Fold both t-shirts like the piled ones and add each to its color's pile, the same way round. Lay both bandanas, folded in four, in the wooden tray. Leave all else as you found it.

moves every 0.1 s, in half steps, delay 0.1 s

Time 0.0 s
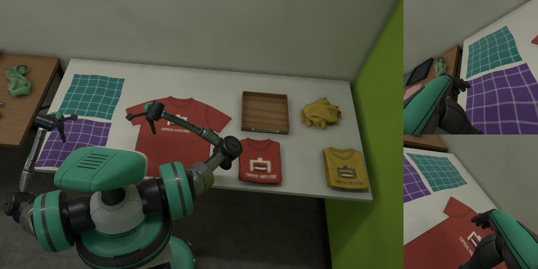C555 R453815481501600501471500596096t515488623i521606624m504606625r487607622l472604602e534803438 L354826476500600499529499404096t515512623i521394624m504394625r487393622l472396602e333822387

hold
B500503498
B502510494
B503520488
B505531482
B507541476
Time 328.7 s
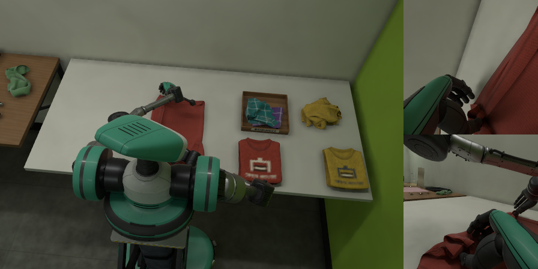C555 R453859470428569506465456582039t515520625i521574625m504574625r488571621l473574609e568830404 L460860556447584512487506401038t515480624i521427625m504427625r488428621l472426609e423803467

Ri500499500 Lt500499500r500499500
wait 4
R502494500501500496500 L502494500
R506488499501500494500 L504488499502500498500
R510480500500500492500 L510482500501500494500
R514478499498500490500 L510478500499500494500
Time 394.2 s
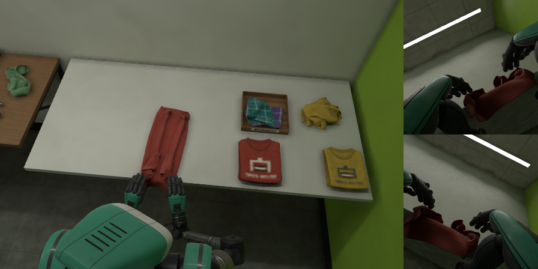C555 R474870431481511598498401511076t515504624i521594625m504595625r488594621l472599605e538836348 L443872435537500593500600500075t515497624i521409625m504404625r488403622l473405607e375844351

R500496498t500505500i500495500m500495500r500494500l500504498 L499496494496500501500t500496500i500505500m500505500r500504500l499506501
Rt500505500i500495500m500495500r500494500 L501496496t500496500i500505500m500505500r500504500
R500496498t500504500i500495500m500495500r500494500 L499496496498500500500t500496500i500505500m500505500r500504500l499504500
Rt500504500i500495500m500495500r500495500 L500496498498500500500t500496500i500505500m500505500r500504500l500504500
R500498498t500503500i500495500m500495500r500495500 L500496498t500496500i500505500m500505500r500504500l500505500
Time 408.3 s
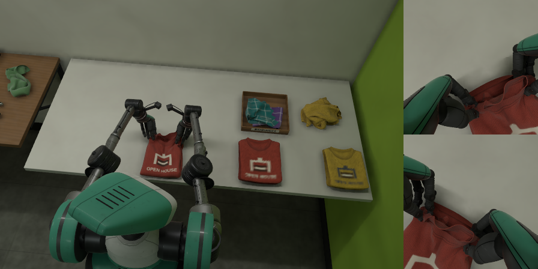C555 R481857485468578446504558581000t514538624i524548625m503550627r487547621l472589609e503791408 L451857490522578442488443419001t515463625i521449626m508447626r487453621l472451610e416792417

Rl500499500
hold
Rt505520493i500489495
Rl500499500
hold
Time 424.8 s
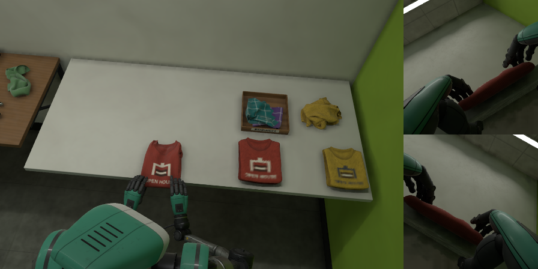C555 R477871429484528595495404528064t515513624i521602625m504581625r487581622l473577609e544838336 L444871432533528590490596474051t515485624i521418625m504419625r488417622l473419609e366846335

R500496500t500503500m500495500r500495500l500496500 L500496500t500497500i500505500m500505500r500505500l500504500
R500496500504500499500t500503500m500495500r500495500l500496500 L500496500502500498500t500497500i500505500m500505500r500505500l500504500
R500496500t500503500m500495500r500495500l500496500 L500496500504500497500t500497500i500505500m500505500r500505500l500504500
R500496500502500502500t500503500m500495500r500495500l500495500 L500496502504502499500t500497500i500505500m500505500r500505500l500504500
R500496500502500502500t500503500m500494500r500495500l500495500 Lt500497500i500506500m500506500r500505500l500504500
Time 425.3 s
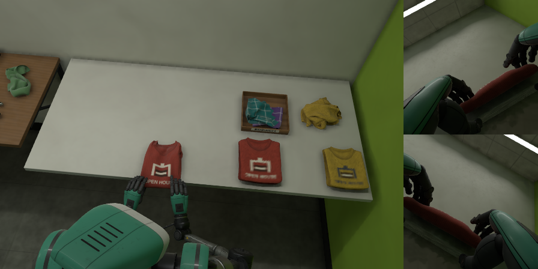C555 R477870430484525596495403525056t515518624i521602625m504575626r487573622l473571609e543838336 L444870433533525591492597476039t515480624i521426626m504426626r488424622l473425609e366846336

R500496500504500501500t500503500m500494499r500495500l500495500 L500496500502500500500t500496500i500506500m500506500r500505500l500505500
R500496500t500503500m500494499r500495500l500494500 L502496498504500499500i500506500m500506500r500505500l500505500
R500496500t500503500m500494499r500495500l500494500 L500496500504500499500t500496500i500506499m500506499r500506500l500505500
R500496500502500500500t500503500m500495500r500495500l500494500 L500498500t500496500i500507499m500506499r500506500l500505500
R500496500504500501500t500504500m500495500r500495500l500494500 L500498500502500498500t500496500i500506500m500506499r500506500l500506500
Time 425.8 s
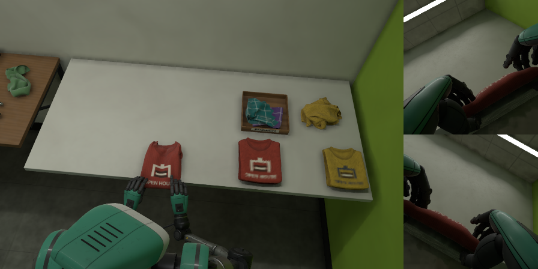C555 R477869430484523596496403523048t515522624i521602625m504568625r488565622l472562610e543838337 L444869433534522591492597479027t515476624i521434626m504434626r488432622l473433609e366846337

R500496500504498501500t500504500m500495500r500495500l500494500 L500496500504500497500t500496500m500506500r500506500l500506500
R500496500t500504500m500494500r500494500l500494500 Lt500496500i500505500m500505500r500506500l500506500
R500496502502500500500t500504500m500494500r500494500l500494500 L500496500502500500500t500496500i500507499m500506499r500506500l500506500
R500494500504500499500t500504500m500494499r500494500l501495500 L500494500502500500500t500495500i500507499m500507499r500506500l500506500
R500494500504500501500t500504500m500493499r500494500 L500494500504500499500t500495500i500507499r500506499l500506500
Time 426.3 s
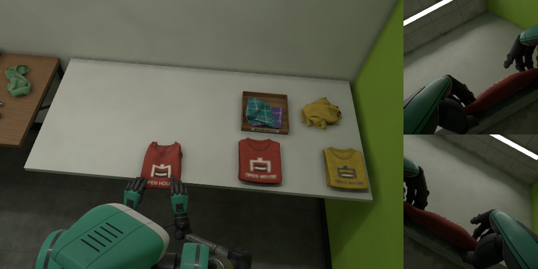C555 R477868430483520597497402520040t515527624i521602625m504562626r487557622l472552610e543838337 L444868433534520592493598481015t515470624i521440626m504439626r488442622l472442610e367846337

R500494500t500504500m500493499r500494500 L500494502t500495500i500506500m500506499r500506499l500506500
R500494500502500502500t500504500m500494499r500494500 L500496502502500500500t500494500i500506500m500507499r500506500l500505500
Rt500504500m500493499 L500496500t500493500i500508499r500505500
Rt500505500m500493499 Lt500492499i500509498m500507499r500505500
Rt500505500m500493499 Lt499497499i500505499m500508499
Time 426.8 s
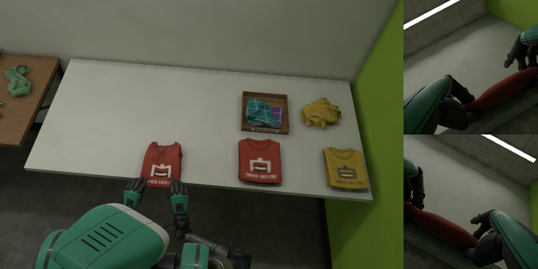C555 R477866430483517597497402517031t515533625i521602625m504555626r487548622l473549610e543838337 L444866433534518592494598484006t516466626i521445627m504445627r487450622l472450610e367846338

Rt500506499m500497498 Lt500493498i499506498m500504498
Rt500507499 L500502502500500500500t501477493i498514495m501507496
Rt500507499 Lt503463484i497521491m501511493
Lt505454476i497526487m501514492
Rt500506499
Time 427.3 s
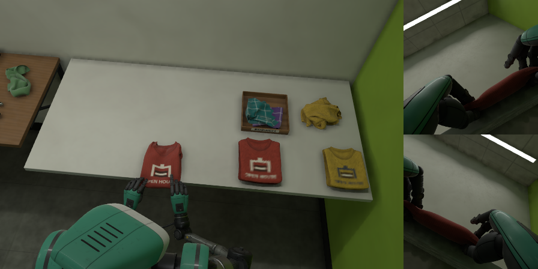C555 R477866430483517597497402517028t515537625i521602625m503556627r487547622l473549610e543838337 L444866433534517592494599484003t516465626i522447626m504446627r487452622l472451610e367846338

Rt499507499
Rt500507498i500499500r499510501l498506501 Lt505458476
Rt502521491i500491502m501490495r500525499l500525500 Lt505457476i497529486m500516491
Rt504534482i500483503m501485493
Rt505538477i500482502m502483491
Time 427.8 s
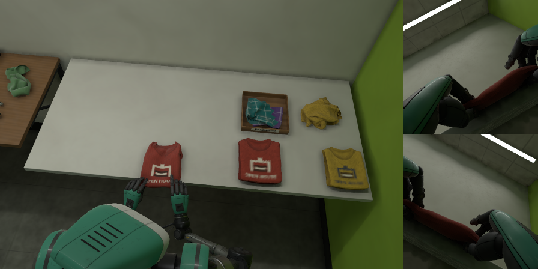C555 R477866430483517597497402517021t516542624i520596627m503558627r487558623l471558611e543838337 L444866433534517592494599484002t516462625i521445627m505445627r487453622l472451610e367846338

Rt504532480 Li497529486
Rt501523485
hold
hold
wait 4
R500494502494502499500 L500488502492500500500
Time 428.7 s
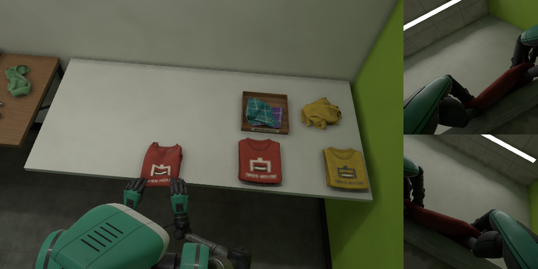C555 R477867430483517597497402517001t523555619i521580629m508561628r487572621l473574610e543838337 L444866433534517592494599484002t516462625i522445627m505445627r487453622l472451610e367846338

R500486502486502501500 L501472504484500501500
R502472502476500503500 L500450508478500503500
R502460502472498504500 L499436513472500502500
R502444510470500504500 L499430516472500502500
R501436516472500504500e536470499 L502432520472500504500
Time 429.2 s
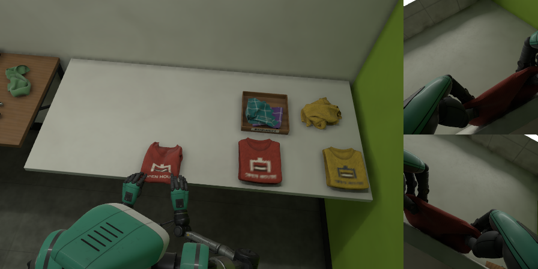C555 R477861430483533593498406534001t523555619i521580629m508560628r487572621l473574610e548835335 L444857435534534588493594467002t516462625i522445627m505445627r487453622l472451610e362845334

R502432520474500503500e532468506 L503434522474500503500
R503432522476500503500e527470511 L503436524478500501500
R503432524478500503500 L501434526480500500500
R501434524478498503500 L502436528480500502500
R501434526480498502500 L502436530480500502500
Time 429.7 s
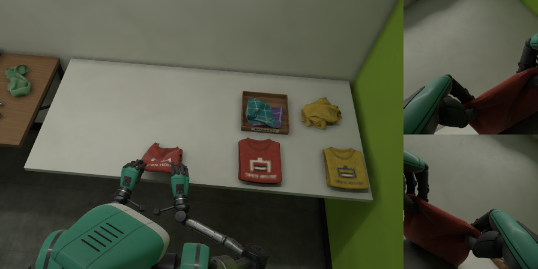C555 R477845435483552584500415553001t523555619i521580629m508560628r487572621l473574610e556828336 L445841441533551579491585448002t516463625i522446627m505446627r487453622l472451610e363846333

R502434528480500502500 L504440530480500502500
R502436530482500502500e507466535 L504440530480500502500
R502436530484500503500e506462538 L504440530482500502500
R502438530484500503500 L503438532484500501500
R502438530486500501500 L503438534486502501500
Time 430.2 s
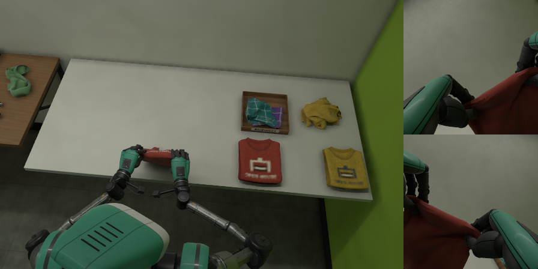C555 R478829443481564574502424566000t523555619i521580629m508560628r487572621l473574610e558820344 L445826449532564570490575435002t516463625i522446627m505446627r487453622l472451610e359837351

R503438532486500501500 L503440534486502501500
R503438534488500502500 L503440534488500500500
R503438534488498502500 L503442536488500500500e512460557
R503440534490500502500 L503442536490500502500
R503440536490500502500e491460537 L502442538490500502500
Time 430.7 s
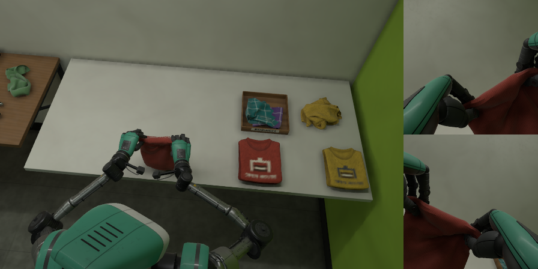C555 R479814451480572567502432574000t523555619i521580629m508560628r487572621l473574610e557812353 L446812458532572562489567427002t516463625i522446627m505446627r487453622l472451610e361828366

R501442535490500502500e491460535 L504442538492500500500
R503446532492500500500 L503448534494500499500
R502454528 L502456530494500501500
R503466522496500501500 L503466522
R501476516 L501474516498500500500
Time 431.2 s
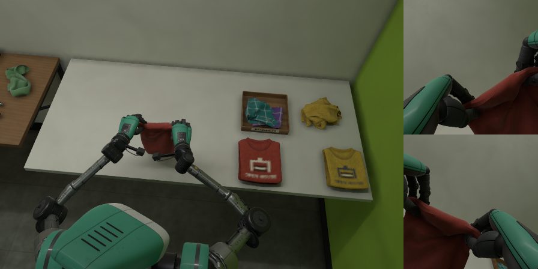C555 R479802460481576562503437578000t523555619i521580629m508560628r487572621l473574610e554803361 L447799466531576557488562423002t516463625i522446627m505446627r487453622l472451610e366819377

R502486508
hold
hold
hold
L500498500
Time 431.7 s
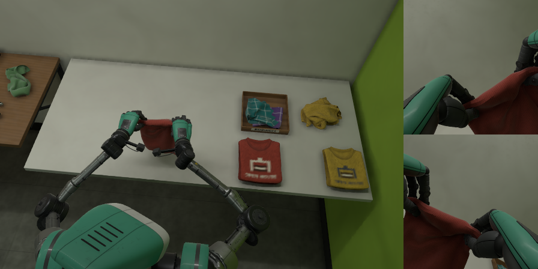C555 R480799461480576561503438578000t523555619i521580629m508560628r487572621l473574610e553802363 L447797468531576557488562423002t516463625i522446627m505446627r487453622l472451610e368817379

hold
hold
hold
hold
hold
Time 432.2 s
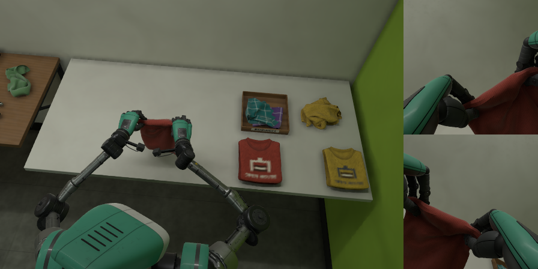C555 R480800461480576561503438578000t523555619i521580629m508560628r487572621l473574610e553802362 L447797468531576557488562423002t516463625i522446627m505446627r487453622l472451610e368817379

hold
hold
hold
hold
hold
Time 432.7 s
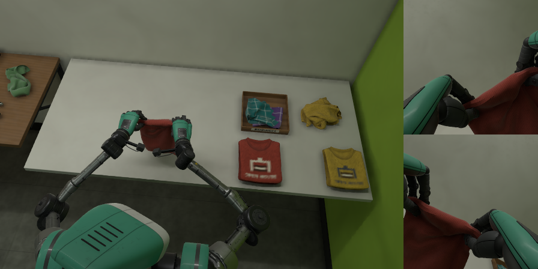C555 R480800461480576561503438578000t523555619i521580629m508560628r487572621l473574610e553802362 L447797468531576557488562423002t516463625i522446627m505446627r487453622l472451610e368817379

hold
hold
hold
hold
hold
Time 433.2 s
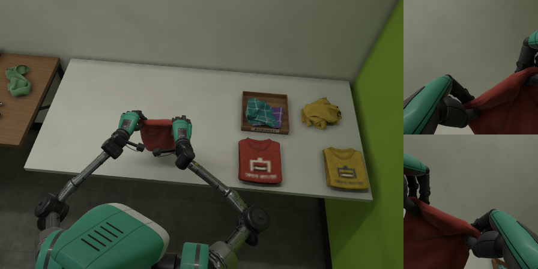C555 R480800461480576561503438578000t523555619i521580629m508560628r487572621l473574610e553802362 L447797468531576557488562423002t516463625i522446627m505446627r487453622l472451610e368817379

hold
hold
hold
hold
hold
B500497500
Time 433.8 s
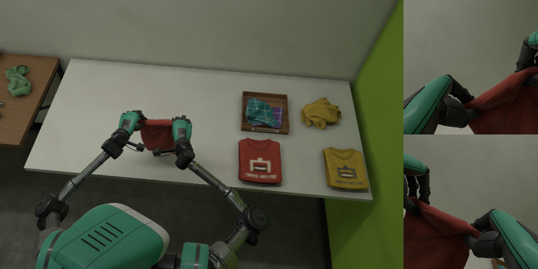C555 R480800461480576561503438578000t523555619i521580629m508560628r487572621l473574610e553802362 L447797468531576557488562423002t516463625i522446627m505446627r487453622l472451610e368817379

B501489500
B503480500
B504470500
L510500500 B505461499
B505453499
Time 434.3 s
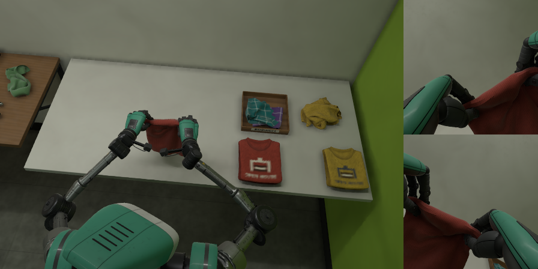C555 R488800462480577561503438578000t523555619i521580629m508560628r487572621l473574610e560802363 L456797468531576557488562423002t516463625i522446627m505446627r487453622l472451610e375817379

B506447499
B507441500
B508435500
B509431499
B509428499
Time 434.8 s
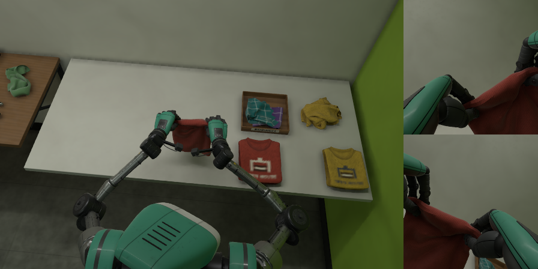C555 R518799462481576561503438578000t523555619i521580629m508560628r487572621l473574610e589802363 L486797469531576557488562423002t516463625i522446627m505446627r487453622l472451610e403817380

B509427499
B509427499
B509429499
B508431500
B508435500
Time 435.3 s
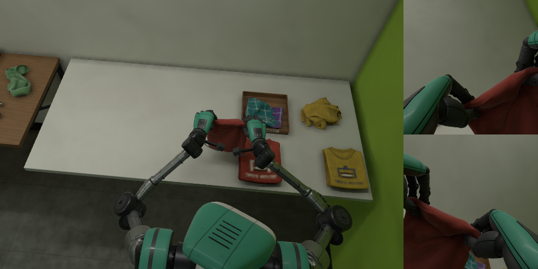C555 R556800463480576561503438578000t523555619i521580629m508560628r487572621l473574610e626802364 L524797470531576556488562423002t516463625i522446627m505446627r487453622l472451610e440817381

B507440499
B506447499
B505454499
B505462500
B504471500
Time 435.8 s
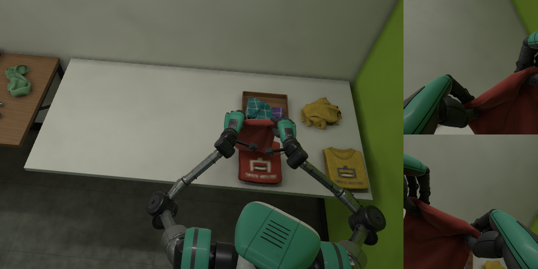C555 R585800463480576562504438578000t523555619i521580629m508560628r487572621l473574610e655802364 L553797470531577556487562423002t516463625i522446627m505446627r487453622l472451610e470817382

B503480500
B501490500
hold
hold
hold
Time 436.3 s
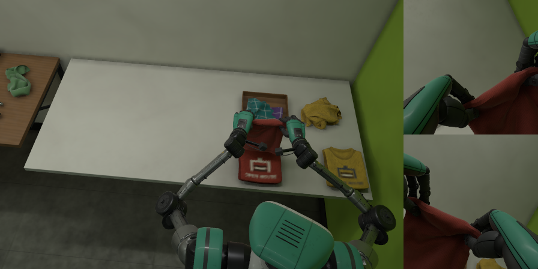C555 R592800463480576561504438578000t523555619i521580629m508560628r487572621l473574610e664802364 L559797470531576556488562423002t516463625i522446627m505446627r487453622l472451610e479817382

hold
hold
hold
hold
hold
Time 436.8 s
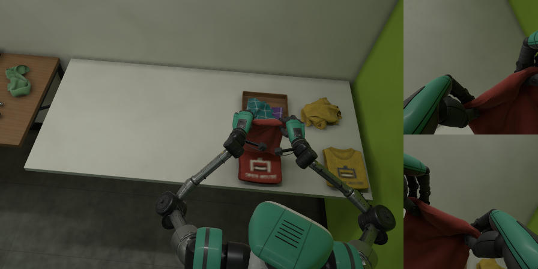C555 R591800463481576561504438578000t523555619i521580629m508560628r487572621l473574610e664802364 L559797470531576556488562423002t516463625i522446627m505446627r487453622l472451610e479817382

hold
hold
hold
hold
hold
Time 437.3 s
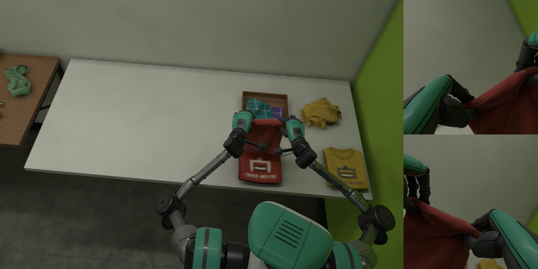C555 R591800463481576561503438578000t523555619i521580629m508560628r487572621l473574610e664802364 L559797470531576556488562423002t516463625i522446627m505446627r487453622l472451610e479817382

hold
hold
hold
hold
hold
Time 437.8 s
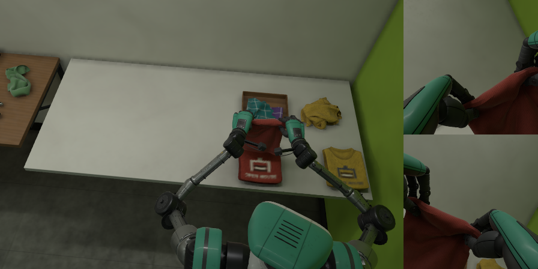C555 R591800463481576561503438578000t523555619i521580629m508560628r487572621l473574610e664802364 L559797470531576556488562423002t516463625i522446627m505446627r487453622l472451610e479817382

R500500500 L500500500
R502500508 L502500508
R502500518500498500500 L503500516500498500500
R504500530500496500500 L503500526500496500500
R504502540500496500500 L503504534500496500500
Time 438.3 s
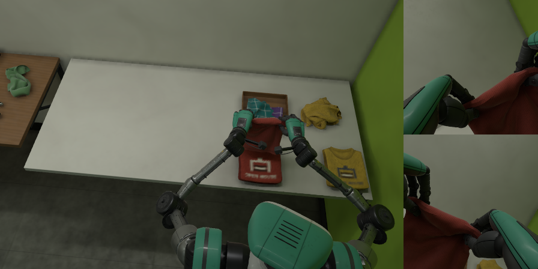C555 R592800466480576561503438578000t523555619i521580629m508560628r487572621l473574610e664802365 L559797472531576557488562423002t516463625i522446627m505446627r487453622l472451610e480817382

R505504544500496500500 L504506540500496500500
R505506544500496500500 L504506540500496500500
R505508542 L504508540
R505510542500498502500 L504510538500498500500
R503512542 L504512540
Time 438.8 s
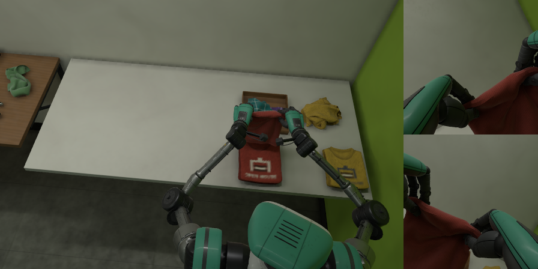C555 R593802477479577560500438579000t524555619i521580629m508560628r487572621l473574610e660801368 L560799483529577557490562422002t516463625i522446627m505446627r487453622l472451610e485815385

R505514542e481494516 L504514540
R502516540 L502514540
R504518538 L502516538
R501524533 L501524535
R501528526 L501530526
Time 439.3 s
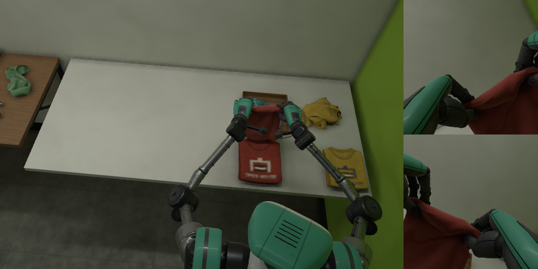C555 R594806488478577560500438579000t524555619i521580629m508560628r487572621l473574610e654800372 L561803493529577557491562422002t516463625i522446627m505446627r487453622l472451610e490813388

R500536510502500500500 L500536510502500500500
R501538494504500499500 L499538494504500499500
R501532475508502500500 L499532474508500498500e483530479
R499522464510502500500 L498520462510498498500e476532474
R499516457510500500500 L497514456510500500500
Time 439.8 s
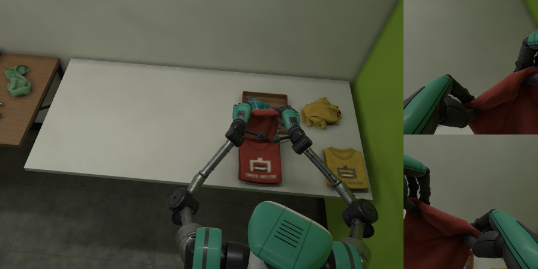C555 R594814487478574563500435576000t524555619i521580629m508560628r487572621l473574610e653806371 L561812492529574560491565424002t516463625i522446627m505446627r487453622l472451610e491817386

R499514457508500500500 L499512455508500500500
R501512457508500500500 L499510455508500498500
R499514457508500498500 L499512455508500498500
R501514457508500498500 L499514455508500500500
R499516457508500500500e518522468 L499516455508500500500
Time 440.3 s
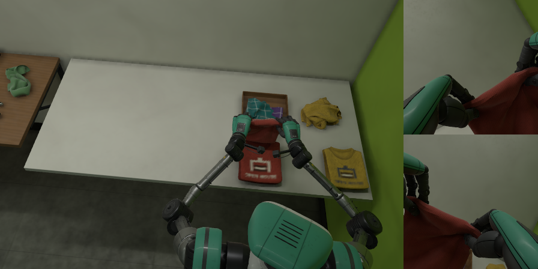C555 R593818476478569569499430571000t524555619i521580629m508560628r487572621l473574610e658814363 L561815481530569566492570430002t516463625i522446627m505446627r487453622l472451610e485826378

R500518459510500500500 L499518457508500500500
R500520459510500500500 L500518459508500500500
R500520463508500498500 L500518461508500498500
R499516467506500499500 L499516465508500498500
R499512478 L499512476
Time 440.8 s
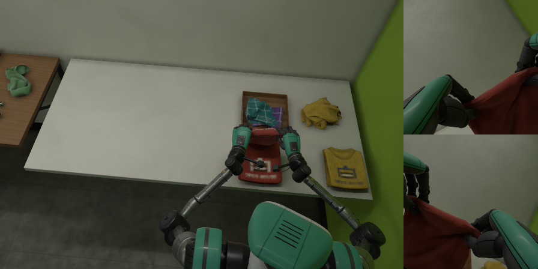C555 R593822466479564574499424565000t524555619i521580629m508560628r487572621l473574610e661821354 L560819471530564571492575435002t516463625i522446627m505446627r487453622l472451610e482833369

R501510484502500502500 L499508484504500501500
R500506492 L500504492
R499502496502500500500 L499502496500500500500
hold
hold
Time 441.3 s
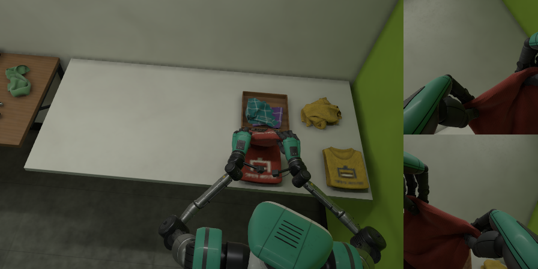C555 R593824463479562575499423564000t524556619i521580629m508560628r487572621l473574610e662823351 L560821468530563572492577437002t516463625i522446627m505446627r487453622l472451610e482836366

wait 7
R500502492 L500502492502500500500
R501508484502502500500 L501506484504500499500e493506487
R501514473506502501500 L499512474506500501500
R499518467508502500500 L497516468508500500500
R499522465510500500500e506520468 L499522465508500500500
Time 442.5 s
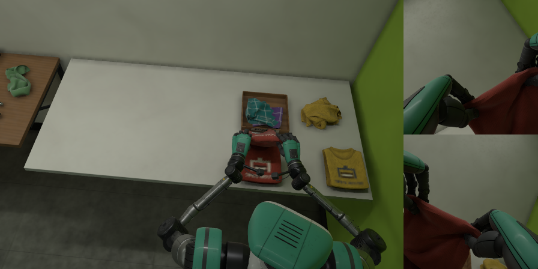C555 R593825461479561576499422562000t524556619i521580629m508560628r487572621l473574610e662825348 L560822465530561573492578438002t516463625i522446627m505446627r487453622l472451610e480837363

R499522467510500500500e504518469 L499522465510502498500
R499524467508500500500 L499524465510502500500
R499526467508502498500 L499524465510500500500
R499528467510502498500 L499526467510500500500
R500528469510500500500 L500526469510500498500
